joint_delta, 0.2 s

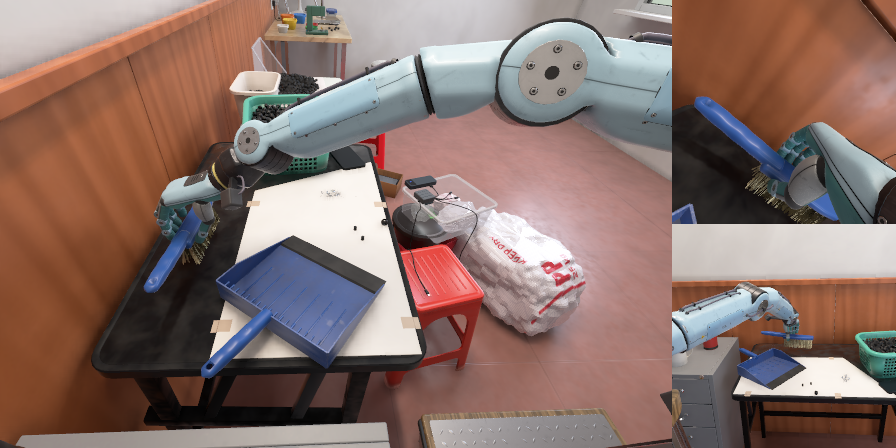R joints -62 80 20 39 20 15 -50, 499 826 92, 0 26 -96, 0 96 26, 30, tips 16 22 124, 22 67 126, 4 67 126, -13 68 122, -27 63 109. Torso joints 571. Camera 42 580 497, 77 -6 -64, -5 -100 4

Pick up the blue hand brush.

R576432574640485475424485t500531490i499483495m500490497r501494498l500501500
